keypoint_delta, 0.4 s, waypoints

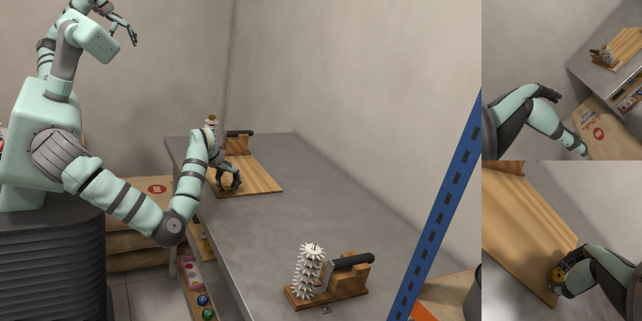R 21 595 1034, 0 100 0, 94 0 33, 22, tips 13 22 104, 18 57 105, 4 56 104. L -445 246 1482, 0 100 0, -92 0 -38, 81, tips 13 10 103, 18 -89 104, 3 -89 105. Base. Camera 619, 5 43 90, 99 -11 0

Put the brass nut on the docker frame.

R500498500513499505485499496t501507499i500494499m500498500 L500500500500500500500500500 B500500500
